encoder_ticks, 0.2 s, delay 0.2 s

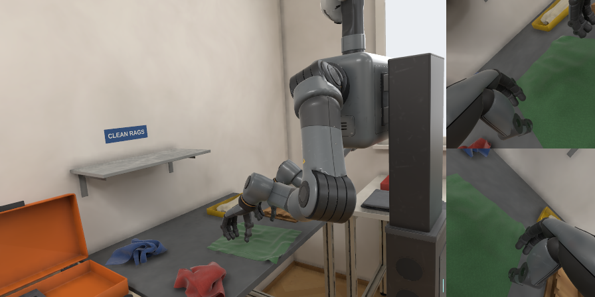R joints 28 41 -82 109 -6 -64 84, 425 -27 49, 0 -1 -100, 98 21 0, 36, tips 17 20 123, 26 73 124, 6 73 125, -15 73 121. L joints -25 38 -36 124 -14 -53 50, 370 194 66, 1 -1 -100, -100 3 -1, 36, tips 17 -21 123, 26 -73 124, 6 -73 124, -15 -73 121. Torso joints 794. Base. Camera -297 928 502, 69 -71 -13, -72 -69 -8
2362,2511,1113,3288,1981,1319,2998,36,17,20,123,26,73,124,6,73,125,-15,73,121,1764,2479,1642,3456,1892,1446,2614,36,17,-21,123,26,-73,124,6,-73,124,-15,-73,121,794,0,0,2048

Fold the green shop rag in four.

2362,2510,1113,3287,1981,1319,2998,36,17,20,123,26,73,124,6,73,124,-15,73,121,1754,2381,1637,3403,1774,1393,2718,35,17,-20,123,26,-73,124,6,-73,124,-15,-73,121,794,0,0,2048
